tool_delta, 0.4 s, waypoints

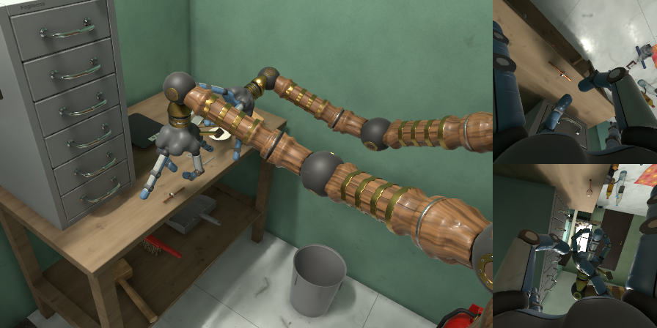R -68 660 1070, -68 33 -66, 47 -49 -73, 34, tips 0 -27 163, 146 0 158, 0 27 163, -146 0 158. L -141 726 892, -3 100 2, 83 3 -56, 24, tips 0 22 163, 144 0 160, 0 -22 163, -143 0 160. Camera 860, 5 60 80, 100 -8 0

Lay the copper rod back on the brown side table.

done
